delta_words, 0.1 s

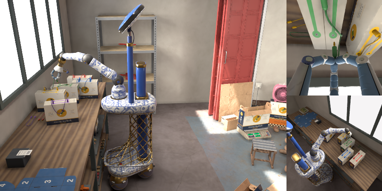R -896 772 2466, -43 90 -7, -34 -23 -91, 0, tips 0 -7 133, 9 7 134, -6 3 134. Base. Camera 1039, 0 36 93, 100 1 0

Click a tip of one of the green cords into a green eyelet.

R right 1 down 6 away 1 close 1t500506496i492494494m508495493 B500500500
